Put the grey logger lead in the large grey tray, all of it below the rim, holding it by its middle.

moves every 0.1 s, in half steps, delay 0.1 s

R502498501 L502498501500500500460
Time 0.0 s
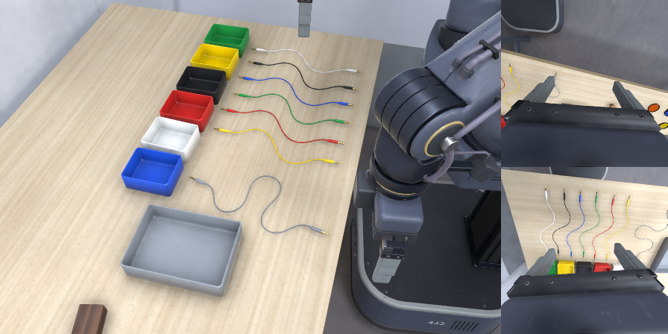C551 R523624446500600500488500401110e580548497 L541637330500600500488500401110e605541357

L495504515500502500460
L483512538500506500460
R503500503 L467522564500512500500
L457530582500514500460
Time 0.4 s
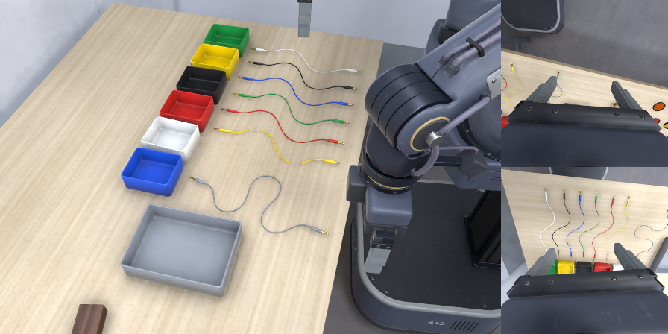C551 R523624445500600500488500401110e580548497 L538639335500600500485500401096e604541357

L454532589500516500460
L453532591500516500460
L452534593499516502460
L452534593499516502472
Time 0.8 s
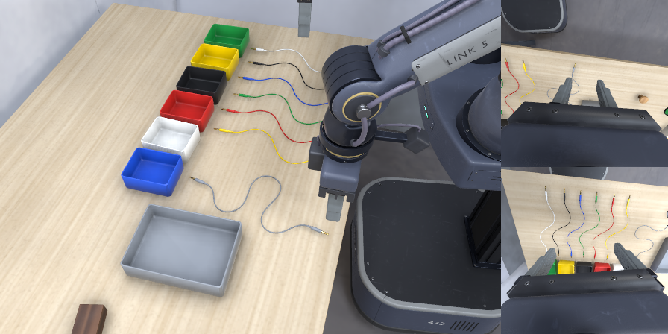C551 R523625446500600500488500401110e580548497 L528646353501600500474500403039e595544355

L452534593502518501500
L453532591502516501500
L451536590500516500500
L455536587499516502500
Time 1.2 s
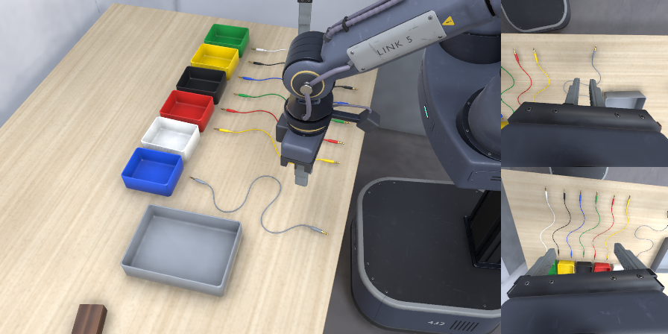C551 R523625446500600500488500401110e580548497 L518653372500600500463500407018e581548356

L456544583501514503500
L462552575502514501500
L470552557500510500500
L480544539499508502500
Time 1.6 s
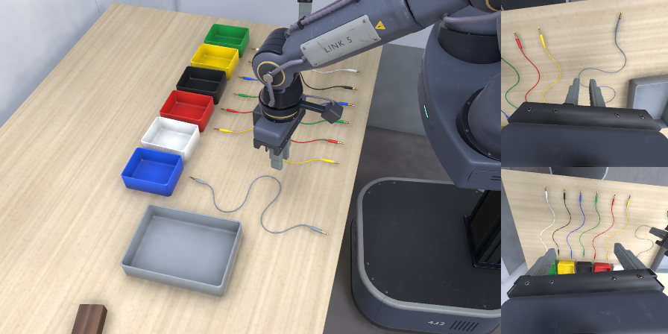C551 R523625446500600500488500401110e581548497 L508663388501600500453500412018e566555362

L490530522
L498514510
hold
hold
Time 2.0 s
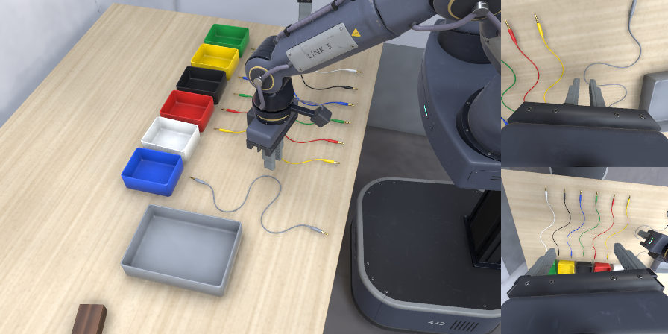C551 R523624446500600500488500401110e581548497 L506669392500600500451500413018e559559365

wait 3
L503496499
hold
hold
L504498502
hold
L501504503
L499524502500498500500
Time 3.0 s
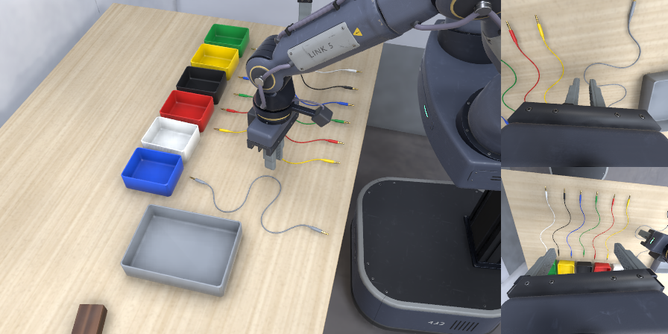C551 R523625446500600500488500401110e581548497 L507668392500600500451500413018e559558365

L498542504501494498500
L499546502
L501544503500496500500
L501534503
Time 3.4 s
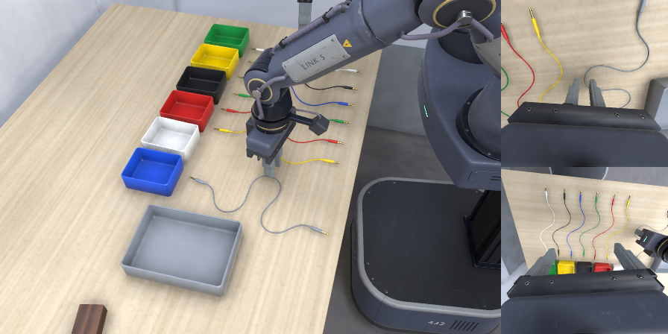C551 R523625446500600500488500401110e581548497 L506676392501600500453500412018e555562366

L502524501
hold
L502502501500500500483
hold
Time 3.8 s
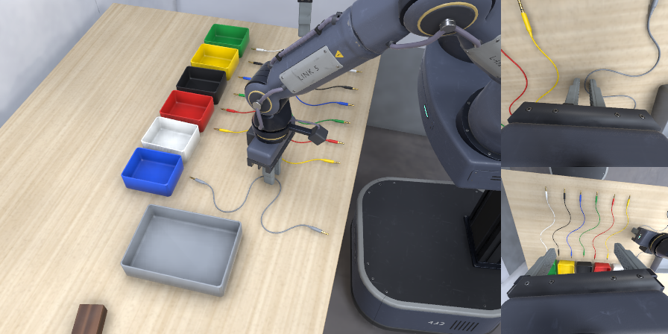C551 R523624446500600500488500401110e581548497 L506681393500600500454500411018e552565367

hold
hold
L504502502
hold
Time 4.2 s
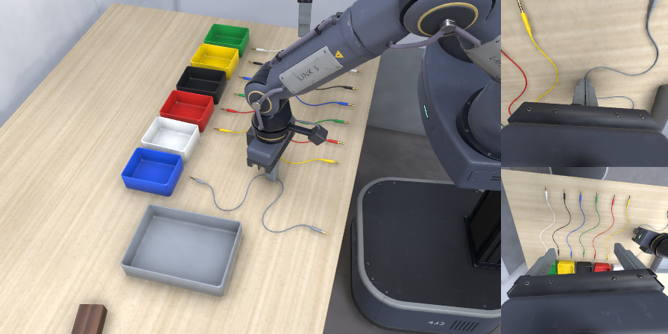C551 R523625446500600500488500401110e580548497 L506681392500600500454500411000e552565367

R502498501
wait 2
L502498501
L503480499500498500500
L500454496500492500500
L493426490500484500500
